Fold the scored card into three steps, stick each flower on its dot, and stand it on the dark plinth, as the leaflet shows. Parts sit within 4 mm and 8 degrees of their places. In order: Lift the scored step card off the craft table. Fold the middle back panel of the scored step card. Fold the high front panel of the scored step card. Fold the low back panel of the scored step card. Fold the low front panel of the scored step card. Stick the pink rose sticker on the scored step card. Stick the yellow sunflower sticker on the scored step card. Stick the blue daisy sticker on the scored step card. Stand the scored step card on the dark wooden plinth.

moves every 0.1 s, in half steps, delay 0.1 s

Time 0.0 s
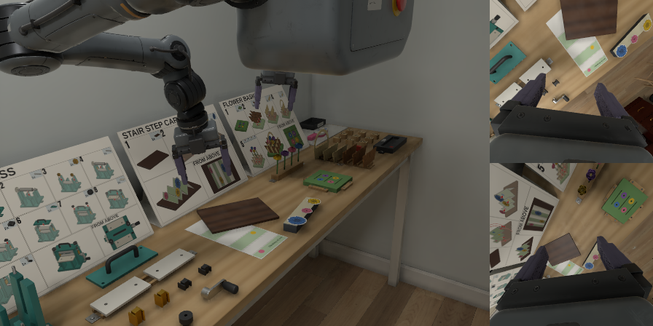C521 R517577572488599510599511511094e589470562 L473596482514597517598484508094e414511418

hold
B499498500
B495491500
B489483500
B484474500
B480466500
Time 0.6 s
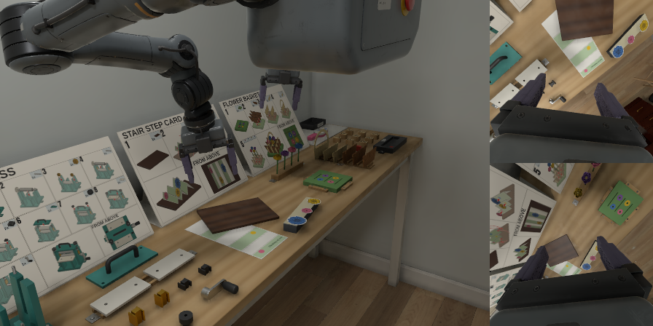C521 R523577575488599510599511511094e593470563 L479596484514597517598484508094e418511420

B476460499
B472454499
B470449500
B468446500
B467444499
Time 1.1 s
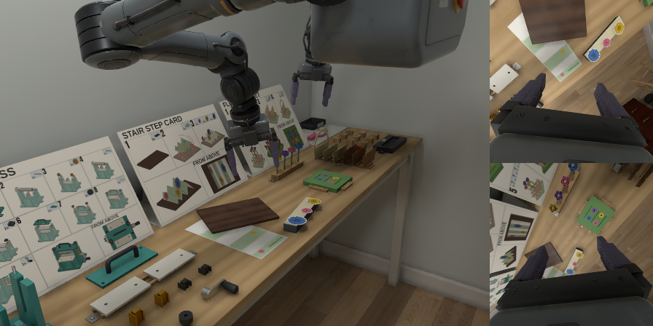C521 R550577586488599510599511511094e618470574 L505596495514597517598484508094e443511431

B466443499
B466444500
B467446500
B469449500
B472453499
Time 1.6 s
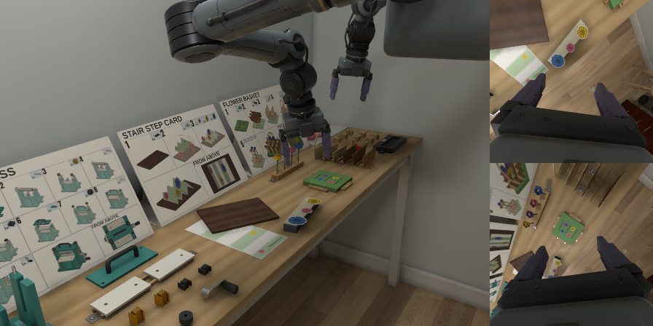C521 R583577600488599510599511511094e652470588 L539596509514597517598484508094e476511445

B475458499
B479465500
B483472500
B488480500
B493488500
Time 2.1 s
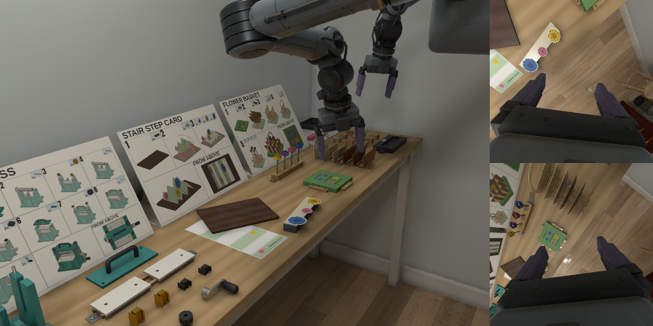C521 R605577609488599510599511511094e676470597 L561596518514597517598484508094e500511455

hold
hold
B500500500
hold
R504502506499502502500
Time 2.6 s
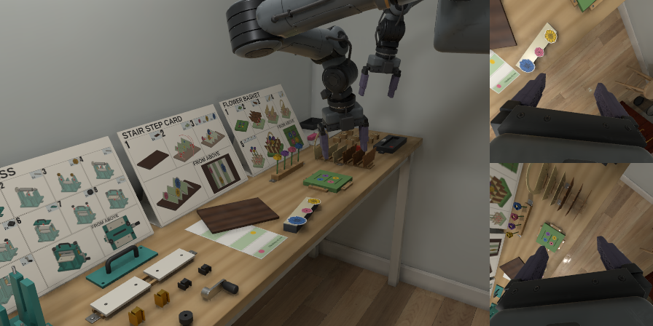C521 R607577610488599510599511511094e679470599 L563596519514597517598484508094e503511456

R504504511500506504500
R506506516502508505500
R511510520501512507500e523520493
R512514523500514511500e534528489
R511518525499516513500
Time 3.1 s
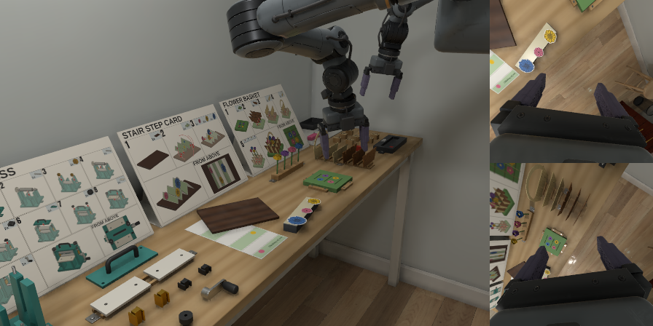C521 R609579614484598512599516503094e684473597 L563596519514597517598484508094e503511456

R509526524499518513500
R505534518498520514500
R498540514497520516500e537568477
R490548507496518518500e528580475
R477554497495518517500e522592475
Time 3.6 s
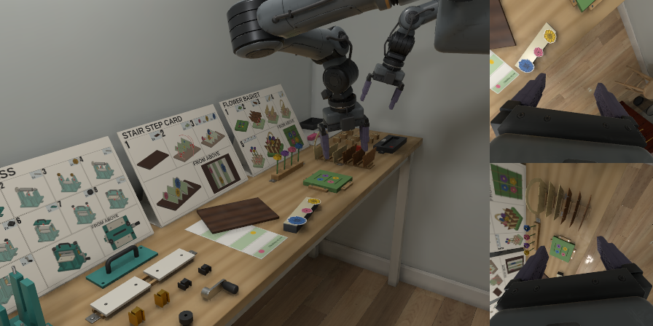C521 R611588619472595513594530485094e694488593 L563596519514597517598484508094e503511456

R457560483494516519500e506598476
R444566473492514518500e493600477
R427564461490510517500e477602477
R407560448489506519500e462602477
R389554435489502519500e449598477
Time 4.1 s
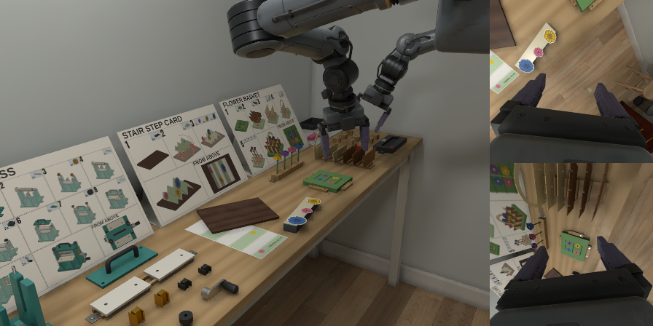C521 R595605612458590510585543471094e694516586 L563596519514597517598484508094e503511456

R376544425490498517500e433592479
R363530415493496516500e421584480
R355518407495490515500e410574482
R354506400495484515500e403560483
R356492396498478514500e398548483
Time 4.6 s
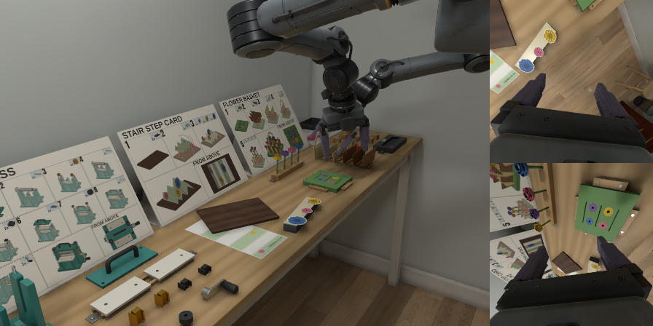C521 R558614589443582500579554471094e674540580 L563596519514598517598484508094e503511456

R363482395503476512500e395536484
R374476394506472511500e397524485
R391472401511468509500e403512487
R406468410514466508500e411504489
R420468419512470508500e422498489
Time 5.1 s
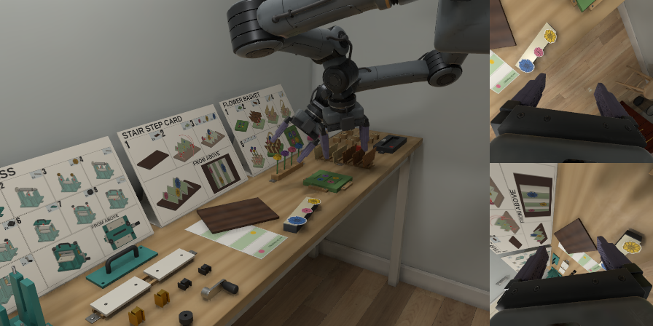C521 R523608560437577488577563496094e645549576 L563596519514598517598484508094e503511456

R435472430510474507500e434494490
R449476442510478507500e447492492
R462482457509482504500
R474486471507488503500
R486492483504494502500
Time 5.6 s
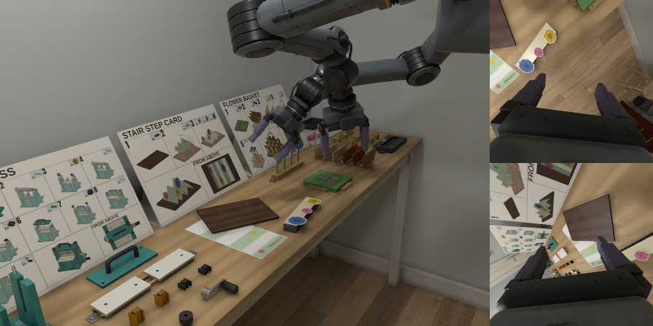C521 R508602544436575482572567519094e628548574 L563596519514597517598484508094e503511456

hold
hold
hold
R500500500500500500460 L488498508504498500476
R500500500500500500460 L470498517510496498500
R500500500500500500460 L448500523514496498500
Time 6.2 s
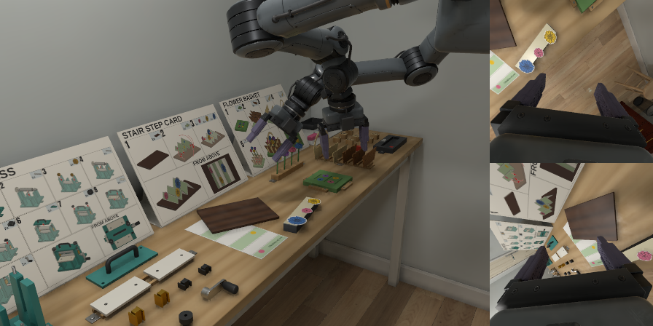C521 R507601543436575481572567521094e626548573 L562596520514597519598484508094e503511455

R500500500 L430500524517494497500
R500500500500500500460 L417504515518492499500
R500500500500500500460 L408508505515490505500
R500500500500500500460 L407510494510490507500
R500500500500500500460 L408512485508490508500
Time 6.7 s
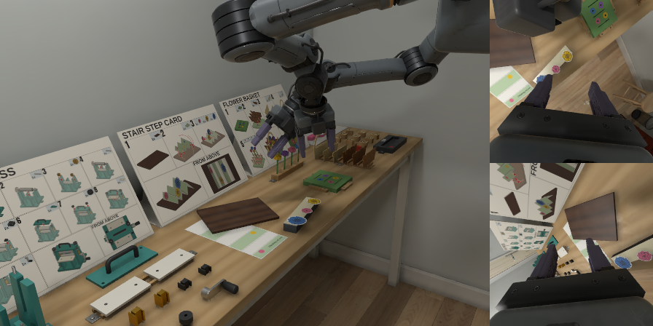C521 R507601543436575481572567521048e626548573 L542597525512594533598483512070e497511440

R498500499500500500466 L408514475507492510500
L412514467504492511500
L412514461501492512500
L417516456500494511500
L423516452499494513500e496486455
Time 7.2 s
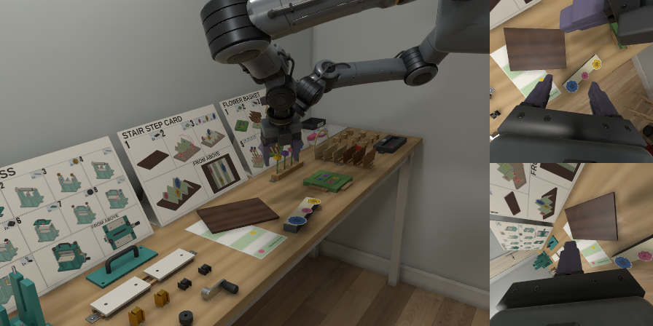C521 R507601543436575481572567521000e625548573 L517600517501592538598491519070e495509424

L430512456497494512500
L447508466499496508500
L465506476499498506500
L484504486
hold
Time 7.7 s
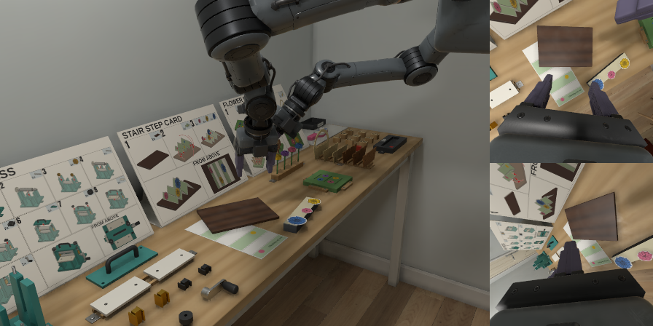C521 R507601543436575481572567521000e625548573 L500603507491593537597500523070e494507414

hold
L500500500
hold
R500502500 L500504500
R500512500e501512503 L500512500e499512502
R502526501e501528503 L500526500e499526502
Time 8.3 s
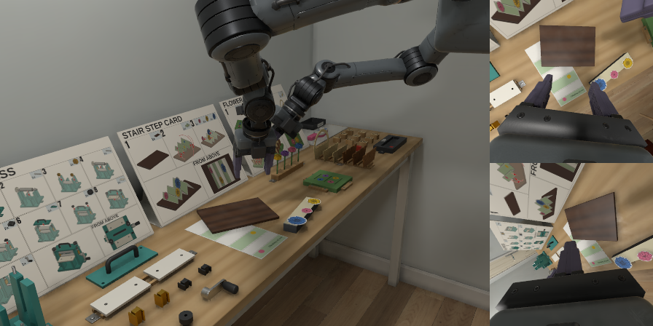C521 R507601543436574481572567521000e625548573 L500604506491593536597500523070e494507414

R503538499e502540501 L502538501e499538502
R500548500e501542498 L502548501e501544503
R500552500e501542498 L500550500e501546503
R500548500e501542498 L500548500e502544501
R500542500e500540500 L500542500e500542500
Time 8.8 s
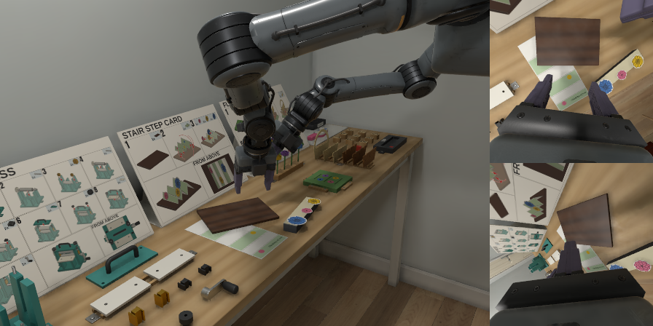C521 R507614543436575481572567521000e626558573 L500616506491593536597500523070e494517415

R498538499e500540500 L500540500e500540500
R500538500e502540501 L500538500e500540500
R500538500e502540501 L500538500e500540500
R500540500e500540500 L500540500e500540500
R500540500e500540500 L500538500e500540500
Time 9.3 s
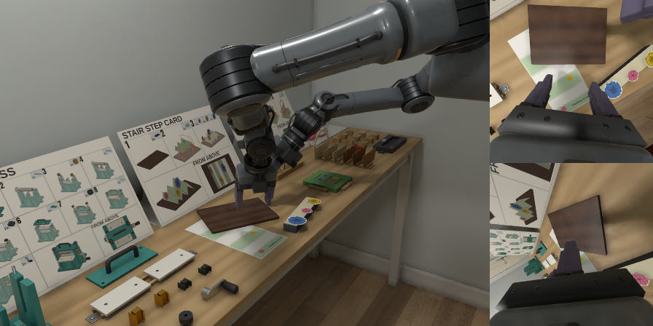C521 R507625543436575481572567521000e626569573 L500628506491593536597500523070e494528415

R500540500e502540501 L500538500e500540500
R500538500e502540501 L500538500e500540500
R500532500e501538503 L500534500e498536499
R500520500e500532504 L500522500e498528499
R499508502
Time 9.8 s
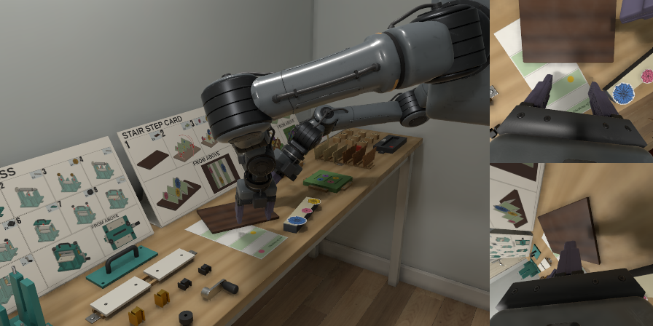C521 R507635543436575481572567521000e626580573 L500638506491593536597500523070e494539414

hold
hold
hold
R501502498
R501504498 L498502499500496500500
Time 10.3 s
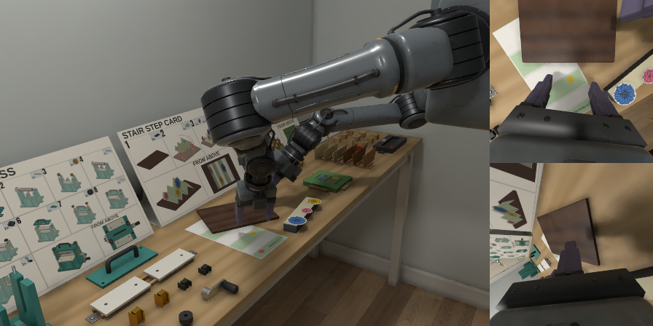C521 R507635543436575481572567521000e625582573 L500638506491593536597500523070e494541414

R500518500 L492504499500484500500
R502532501 L488508497498470499500
R502542501500502500500 L482514496500458500500
R500544500 L481522498502456501500
R500532500 L486532496500472500500
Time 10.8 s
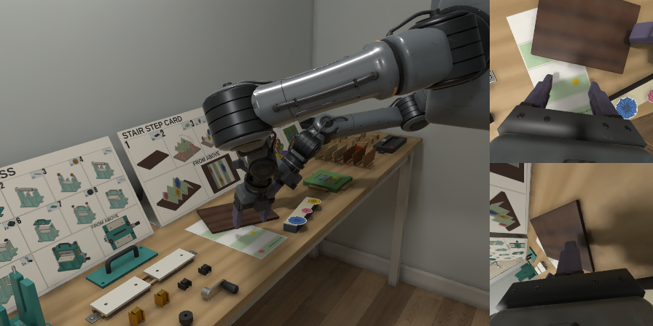C521 R507643543436575482572566520000e626583572 L496640506482593533588500547070e495543415

R500518500 L495538498500488500500
L500534500500496500500
R502508501500500500500 L499530497
L498520499
L502518496
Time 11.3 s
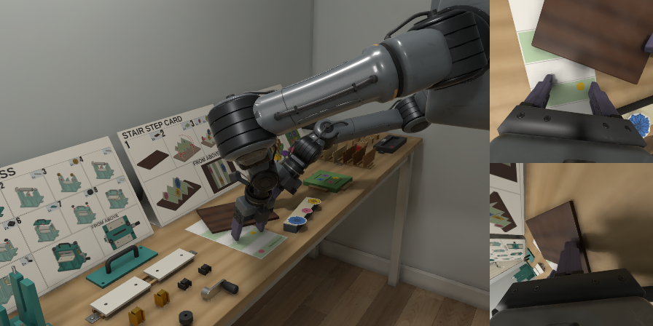C521 R507646543435574481571567520000e626584571 L495648505479593531583500555070e496548418

L506518487
L514518473
L525520454
L535520437496500498500
L538520429
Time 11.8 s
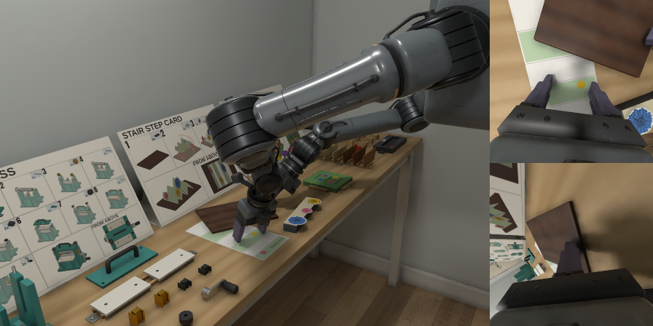C521 R506646543435574481571567520000e626584571 L497648502478592533583500556070e496548414

L539520432
L539520432
L541520433e507494459
L540520430
L538520434
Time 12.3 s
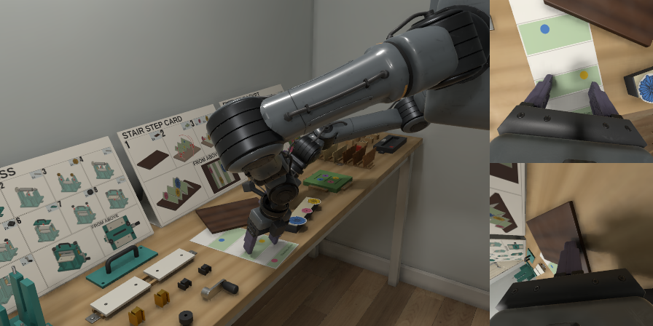C521 R506646543435574482571567520000e626584571 L504648488478592533583500556070e498546401

L534520443
L528520456
L521520468
hold
hold
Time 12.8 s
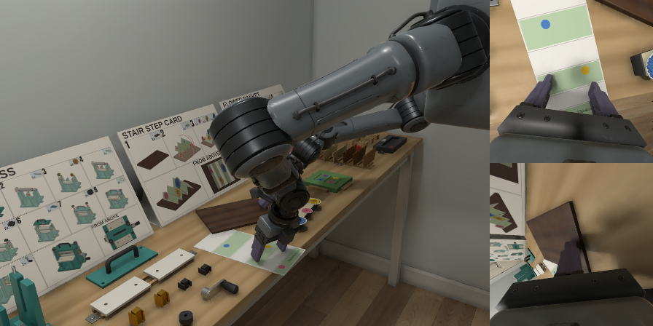C521 R506646543435574482571567520000e626584570 L509648480478592533583500556070e500545393

L512518483495502498474
L512508483
L512496483
L510474487498498499500
L504454495504494502500
L507454494512480503500
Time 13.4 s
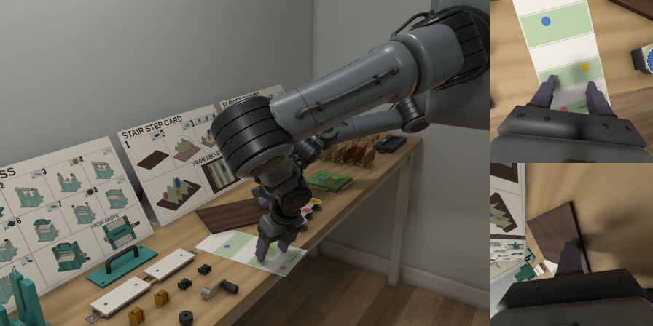C521 R506646543435574482571568520000e626584571 L510645478478592531583500556052e500544392

L511464490519468506500
L514480489524466506500
L513492490524468504500e533520451
L511496490524468504500e535528456
L510496487524468506500e535534465
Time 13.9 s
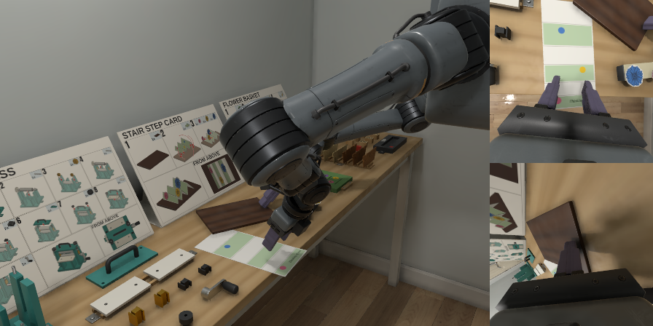C521 R506646543435574482571567520000e626584571 L512637476465585540566492575044e506544381

L510496487526470505500e535542476
L510498487527472503500e534550487
L508498488526472505500e535560496
L508498488528472506500e539566500
L513498486537466505500e545572502
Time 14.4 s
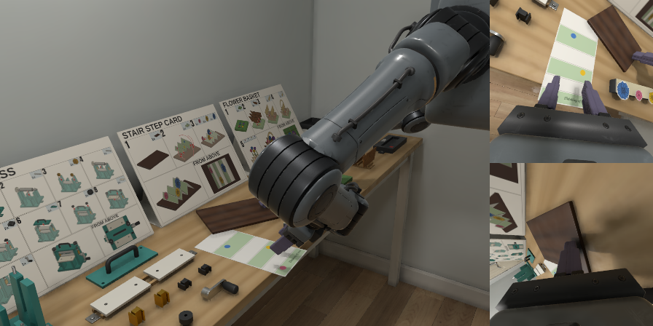C521 R506646543435574482571567520000e626584571 L515636472450573546542474587044e515556375

L518498479553458504500e557580510
L522500475566452505500e577584499
L526500472572454506500e601578486
L526500470577458504500e612566480
L526502470580464503500e619554478
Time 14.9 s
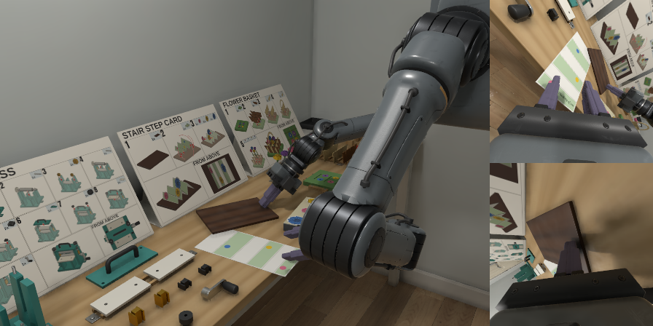C521 R506646543435574482571567520000e626584571 L520636467429546554511432572044e533575374

L527506473578472502500e622548486
L527512473574478502500e619542498
L521526478563486502500e609538511
L510542487546492501500e592532524
L496550498526496501500e572528530
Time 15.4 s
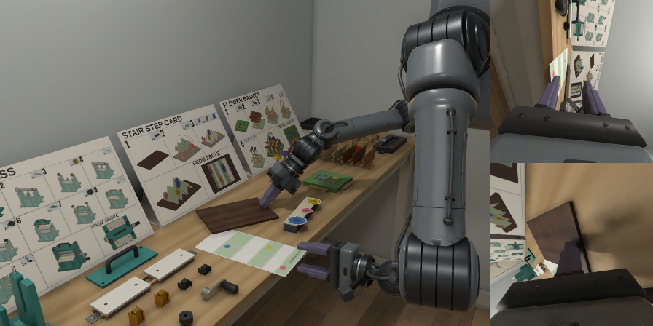C521 R506646543435574482571568520000e626584571 L526639459415506552500401512044e565588372

L480548511e549522528
L468536518e529516524
L459518523e512510516
L462506522e503506512
L470500517e499504506
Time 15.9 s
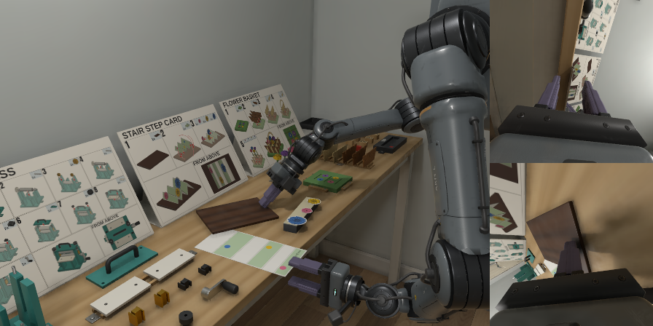C521 R506646543435574482571568520000e626584571 L520649463414499551501400500044e577593379

L483500510e500502504
Le499502502
L500500500
hold
hold
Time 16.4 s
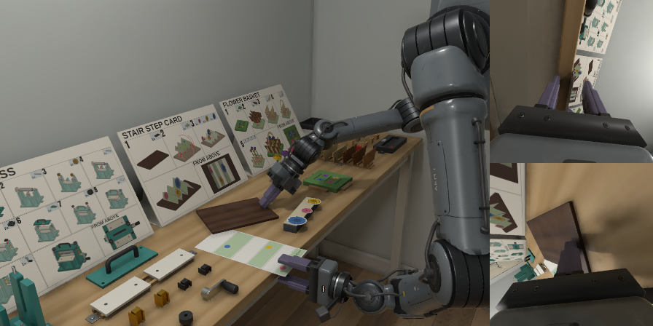C521 R506646543435574482571568520000e626584571 L515649465414500551500400501044e577594380

hold
hold
L503502499
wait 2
L505500494503500499460
L509502491503500499460
L507502494500500500460
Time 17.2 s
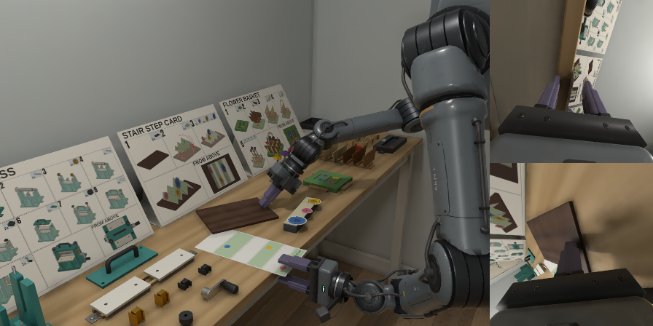C521 R506646543435574482571567520000e626584571 L516649465414500551500400500044e577594380

hold
L503500499500500500467
hold
hold
hold
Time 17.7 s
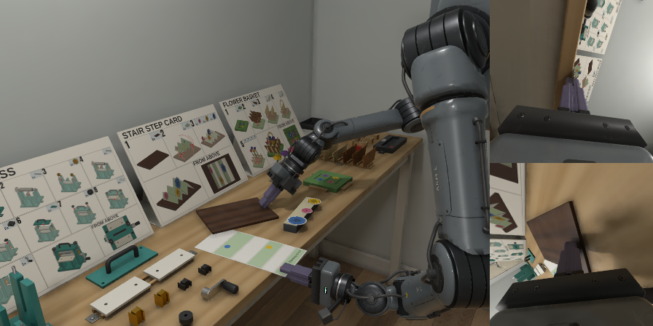C521 R506646543435574482571568520000e626584571 L516649464414500551500400499001e578594379

hold
hold
hold
L510500493
L520500485
L534500473
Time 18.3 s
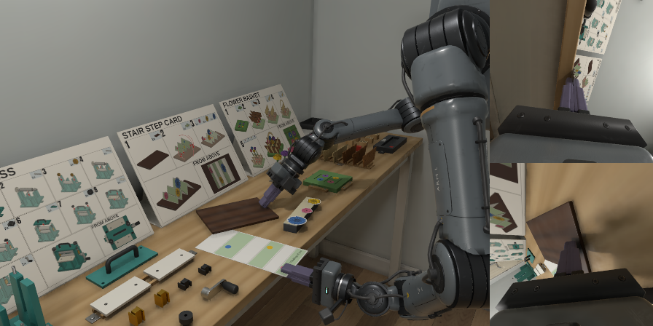C521 R506646543435574482571567520000e626584571 L518649463414500551500400500000e578593379

R505506498 L540494470e530486481
R505500498 L538484473e534480473
R505492498 L529470480e520480470
R502472501502498501500 L514458489
R501452503504494502500 L503452497
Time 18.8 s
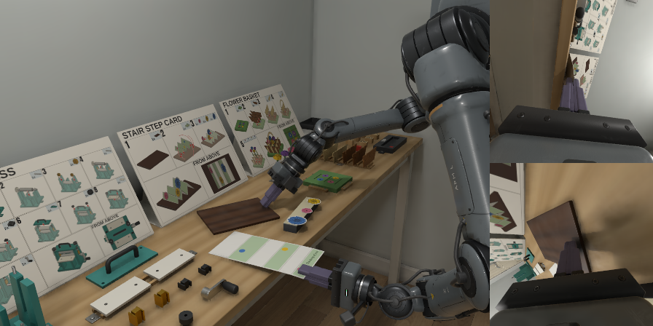C521 R507644542436574482571567520000e626584571 L527644457414500551500400500000e584589373

R510438507509480504500 L500462500
R520430509518466508500 L500476500
R531424514527450514500 L501488503
R537420516531438518500
R540418518532432521500 L500500500
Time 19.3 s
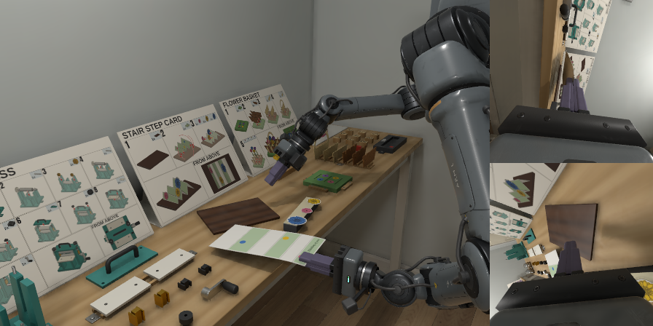C521 R513625545436572474554566552000e629577580 L527637457414500551500400500000e583585368

R543418517532430525500
R543418517533432530500
R543418517532432532500
R543416517531434534500
R540416518530436535500
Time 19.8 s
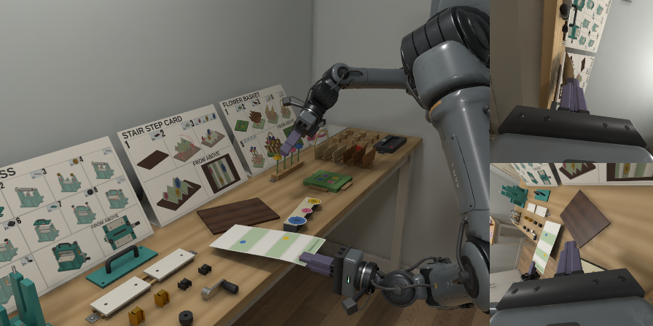C521 R524603550440567456491549587000e638561594 L527637457414500551500400500000e583585368

R543416517531436538500
R543416517530436542500
R541420516525440542500
R537428516522446538500
R527444512517460531500
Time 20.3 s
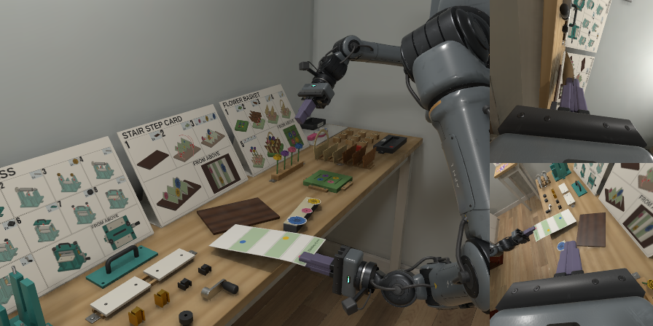C521 R536580554446560441432510572000e647547601 L527637457414500551500400499000e583585368

R518462508512474523500
R510482502506486511500
R502494501
hold
hold
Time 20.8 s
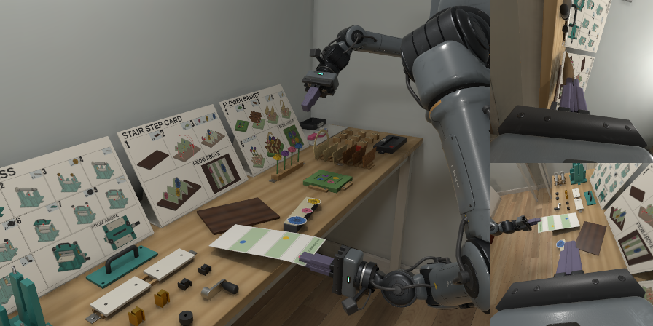C521 R540573556449557436420495560000e650542602 L527637457414500551500400500000e583585368

hold
hold
hold
L497498501
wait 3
R496500498501498498540 L498484510493504501500
R491498496502496496500 L493464521484510502500
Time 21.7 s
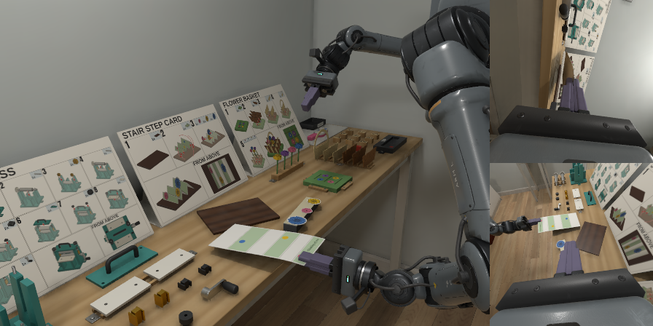C521 R540573556449557436420495560000e650542602 L526637457414500551500400500000e582585368

R483494495503492493500 L482440531474518504500
R479494493504490491500 L479420541466526507500
R474492490505490489500 L479408548463532510500
R474492490506488487500 L479404552460536511500
R474490490507488490500e436466496 L478404554461536513500
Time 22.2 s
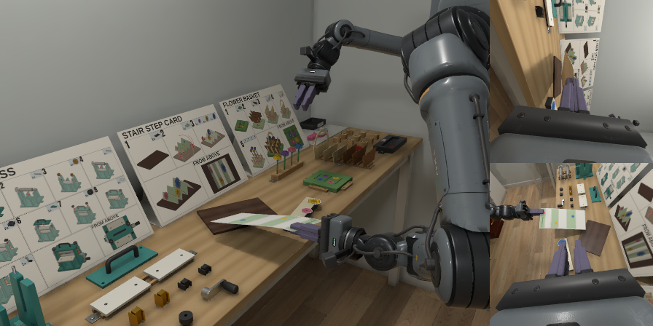C521 R535572554458562434416499554023e638540602 L522619466425511566507403525000e564574357

R475492491507490490500e445458495 L480412550465536515500
R485494495504492491500e459466495 L488440536475528511500
R491496496502494495500e474480495 L492464523486518507500
R495500498502496496500e482486496 L495476515491512505500
R493498497502498496500e484484497 L494476515493512506500
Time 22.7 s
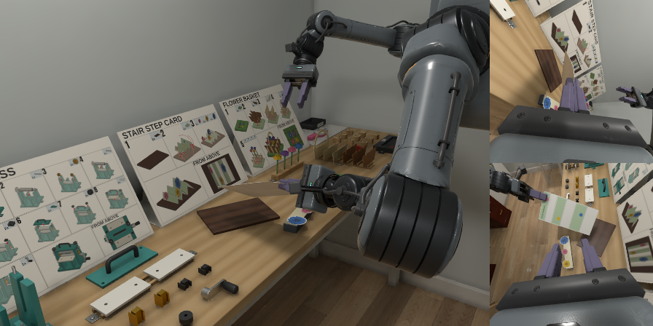C521 R529570552469568434411504546040e625532601 L518599478444525579527416546000e542558354

R493496497502498496500e481484498 L494476515493512506500
R492498499502496496500e482484496 L498482514495510502500e450466515
R494498499e486486496 L499490508496506500500e442468522
R496498500 L494496499e466478513
L499500497
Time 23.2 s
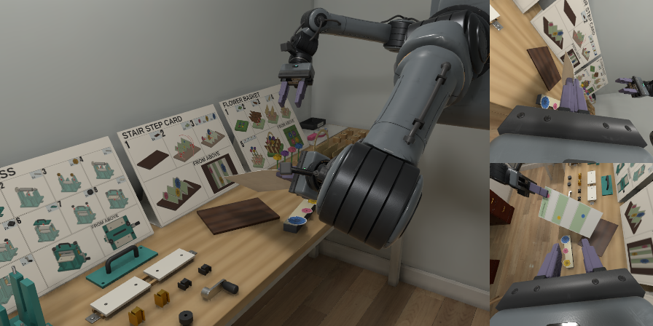C521 R527569552473570434410506543040e620527600 L517594481450528582535420549000e531550356

hold
hold
R498498499502500501500 L501496518500508509500
R496500498504500502500e502488501 L504490539501518518500
R494498499505502504500e505486504 L505480562499530528500
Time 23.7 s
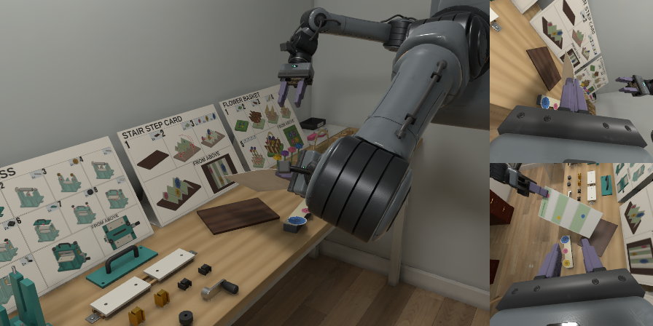C521 R527569551473570434410506543040e620527600 L517594482452527583538421548000e529549357

R492496499505502504500e504490502 L508474580499542537500
R491496496506502505500e504492500 L508474585497546542500
R489496495508504506500 L508474585495548546500
R490496498508504506500 L505476577495548546500
R491496496506504507500 L502478569493548545500
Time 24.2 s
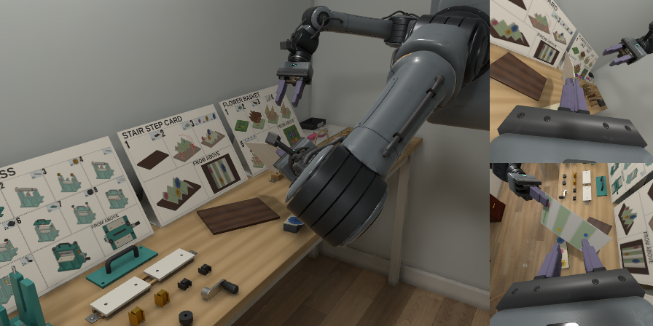C521 R525569551469573439411500545040e621524600 L519588503478517596577443528000e524554364

R491498496506504507500 L497478560490544546500
R491498496508504506500 L492478551489542545500
R488496497508502506500 L486478542486540542500
R488496497508502506500 L478474534485538539500
R491496496508504506500 L473470525485536539500
